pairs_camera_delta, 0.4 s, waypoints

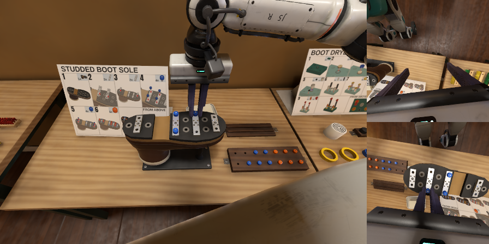R 36 -31 449, 0 61 79, -100 2 -1, 13. L -453 64 225, 0 62 79, -95 24 -19, 128. Base. Head -18 52. Camera 1304, 0 -62 -79

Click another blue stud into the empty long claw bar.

R: position x=+0 y=-1 z=-1 grip=+13 | L: position x=+0 y=-1 z=+0 | base forward=+0 left=+0 turn_left=+0.0 | head pan=+0.1 tilt=+0.0
